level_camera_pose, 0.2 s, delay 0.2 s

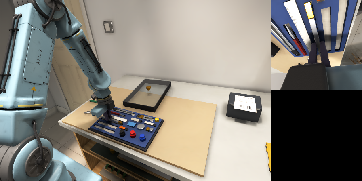R -190 449 592, 0 100 0, -50 0 -87, 9. Base. Camera 499, -6 48 88, 99 12 0
R452612398500600500450500413009 B500500500

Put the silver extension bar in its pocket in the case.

R452615398500600500450500413000
